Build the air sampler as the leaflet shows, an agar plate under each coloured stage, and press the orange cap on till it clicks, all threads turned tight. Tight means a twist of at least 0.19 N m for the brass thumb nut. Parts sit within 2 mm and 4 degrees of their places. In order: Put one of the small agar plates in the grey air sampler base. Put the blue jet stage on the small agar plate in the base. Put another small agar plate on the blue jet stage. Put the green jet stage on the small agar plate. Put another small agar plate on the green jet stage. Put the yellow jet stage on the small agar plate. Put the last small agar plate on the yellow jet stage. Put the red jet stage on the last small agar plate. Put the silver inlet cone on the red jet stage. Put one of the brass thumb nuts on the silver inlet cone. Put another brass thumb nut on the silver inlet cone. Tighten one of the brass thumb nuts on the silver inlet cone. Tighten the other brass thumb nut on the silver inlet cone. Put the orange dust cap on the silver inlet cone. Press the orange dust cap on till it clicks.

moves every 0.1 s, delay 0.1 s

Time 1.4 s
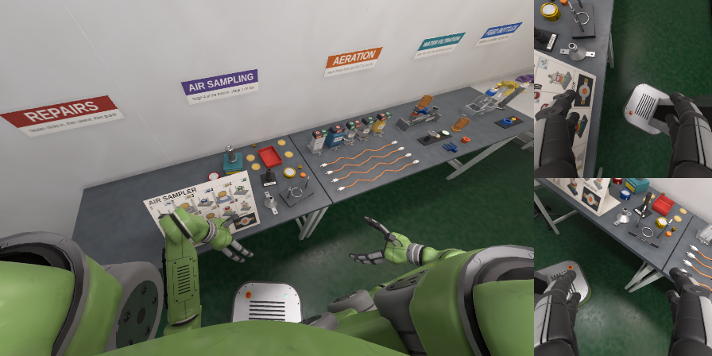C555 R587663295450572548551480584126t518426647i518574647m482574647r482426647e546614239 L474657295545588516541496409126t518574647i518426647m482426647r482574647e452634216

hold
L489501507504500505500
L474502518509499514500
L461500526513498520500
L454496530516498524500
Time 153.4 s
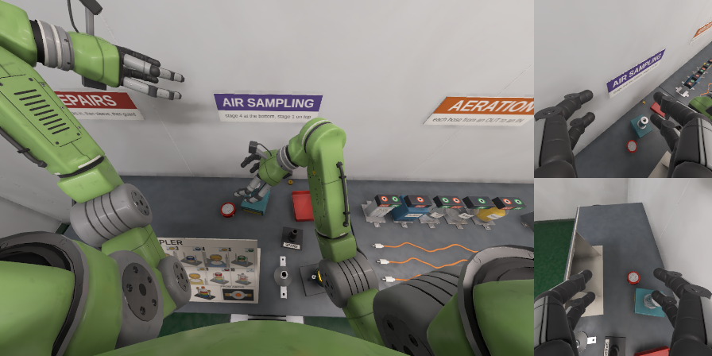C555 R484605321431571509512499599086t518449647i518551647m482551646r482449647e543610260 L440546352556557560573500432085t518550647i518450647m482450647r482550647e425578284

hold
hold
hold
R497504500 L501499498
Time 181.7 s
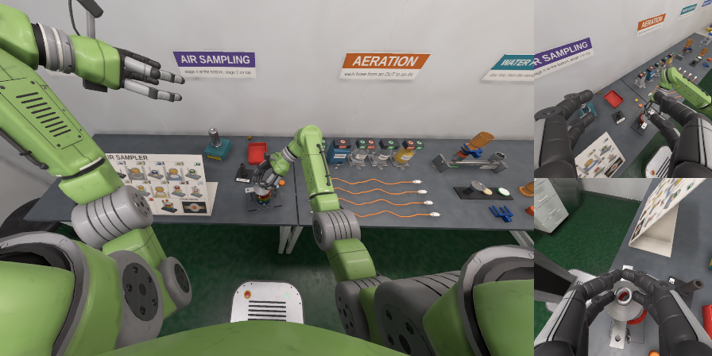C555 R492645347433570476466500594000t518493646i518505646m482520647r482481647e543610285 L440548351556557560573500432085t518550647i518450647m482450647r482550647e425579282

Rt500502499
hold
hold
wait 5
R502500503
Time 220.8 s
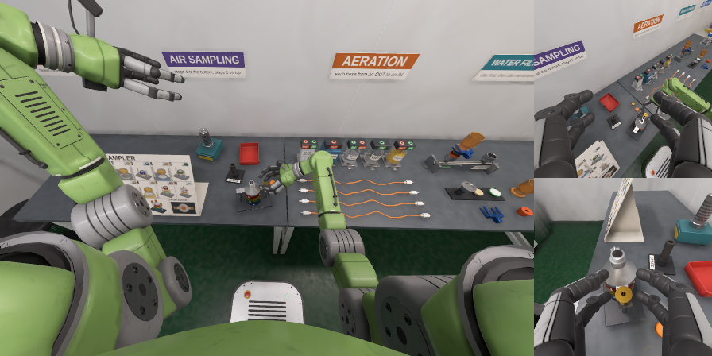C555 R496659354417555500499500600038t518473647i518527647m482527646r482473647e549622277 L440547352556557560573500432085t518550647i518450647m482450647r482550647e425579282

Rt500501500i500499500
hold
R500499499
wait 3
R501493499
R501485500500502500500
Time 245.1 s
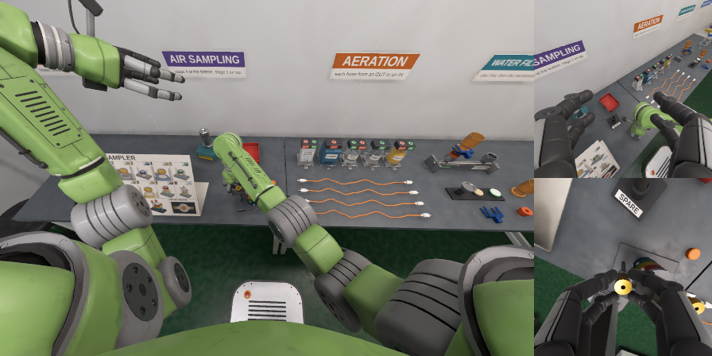C555 R468661349500600500582500558013t518486646i518514646m482514647r482485646e514599287 L441547352556557560573500432085t518550647i518450647m482450647r482550647e425578282

R501499499500441500500
R501499499500441500500
R501499499500441500500
R501500499500441500500
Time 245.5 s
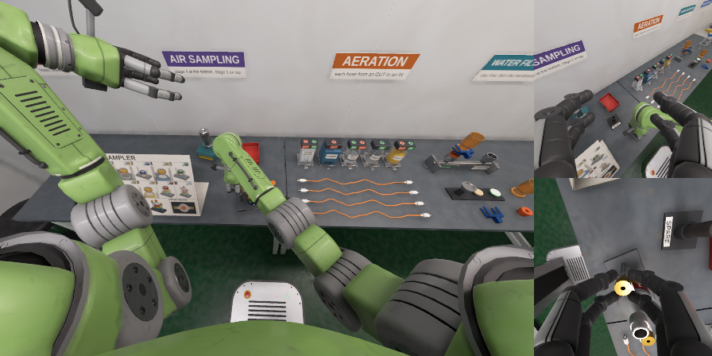C555 R468661349500600500509500600013t518486646i518515646m482514647r482485646e514601287 L441547352556557560573500432085t518550647i518450647m482450647r482550647e425578282

R501499499500442500500
R501499499500441500500
R501499499500441500500
R501499498500441500500
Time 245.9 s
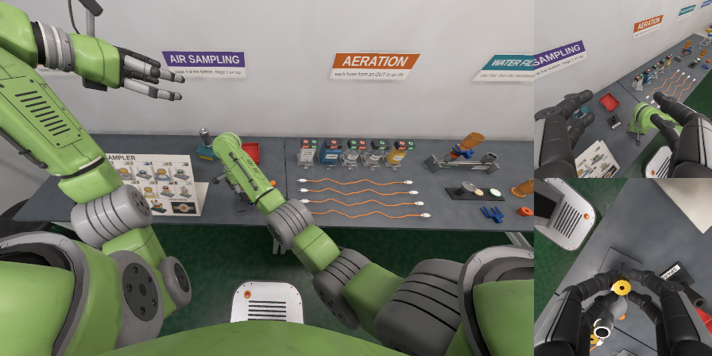C555 R468661349500600500430500571013t518486646i518515646m482514647r482485646e514604287 L441547352556557560573500432085t518550647i518450647m482450647r482550647e425578282

R501499498500441500500
R501499499500442500500
R501499499500441500500
R501499499500441500500
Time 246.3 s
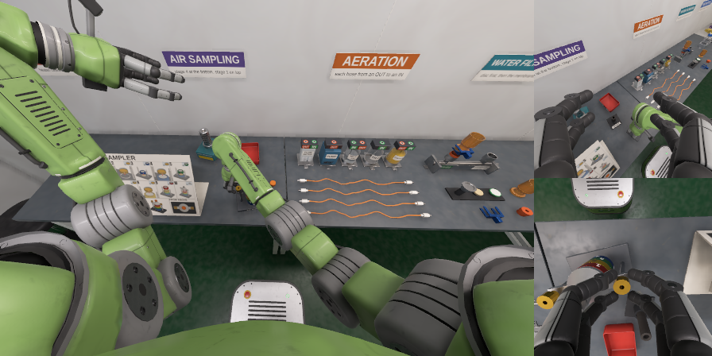C555 R468661349500600500400500491013t518486646i518515646m482514647r482485646e513606287 L441547352556557560573500432085t518550647i518450647m482450647r482550647e425578282

R501499499500442500500
R501499499500441500500
R502500499500441500500
R501500498500441500500
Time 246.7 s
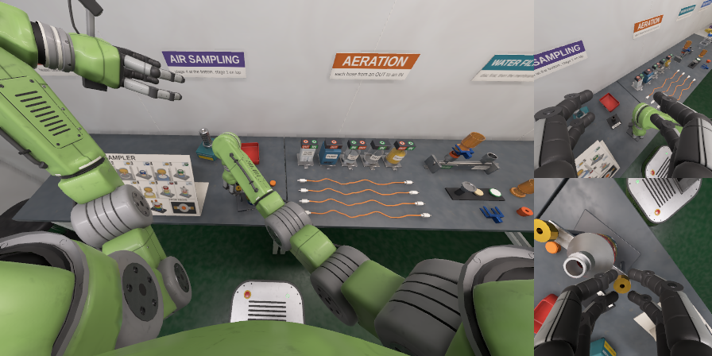C555 R468661349501600500443500418013t518486646i518515646m482514647r482485646e513609287 L441547352556557560573500432085t518550647i518450647m482450647r482550647e425578282

R501499499500441500500
R501498499500441500500
R502499499500442500500t500502500i500498500m500497500r500502500
R502500499500441501500t500504500i500495500m500495500r500505500
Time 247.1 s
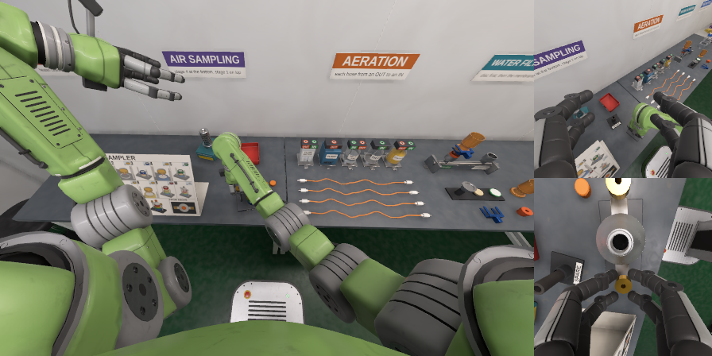C555 R468661349501600500526500403013t518486646i518515646m482514647r482485646e513611288 L441547351556557560573500432085t518550647i518450647m482450647r482550647e425578282

R502500499500445501500m500495500
R502500499501465500500t500504500i500495500m500495500r500505500
R502500499501491500500t500504500i500495500m500495500r500505500
R502500499500522500500t500504500i500495500m500495500r500505500
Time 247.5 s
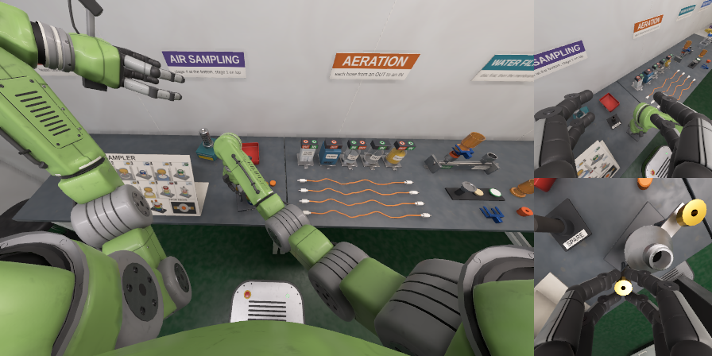C555 R468661349500600501578500437003t518490646i518509647m482509647r482490646e513613287 L441547351556557560573500432085t518550647i518450647m482450647r482550647e425578282

R502499499500546500500t500504500i500495500r500505500
R502499499500556500500t500503499i500495498m500494497r500505498
R502499499500558500500t500514493i500479489m500477488r500520489
R502499499500558500500t500526485i500464475m500462474r500535476
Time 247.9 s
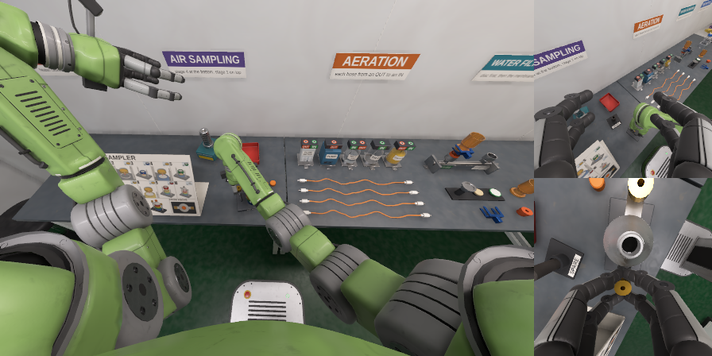C555 R469661349500600500524500403000t518493647i518506647m482507647r482494646e514611287 L441547352556557560573500432085t518550647i518450647m482450647r482550647e426578282

R502499499500559500500t501530479i500459467m500457466r500540468
R502499498500558500500i500460468
R502499498500558500500t500529480
R502499498500558500500m500459468r500538470
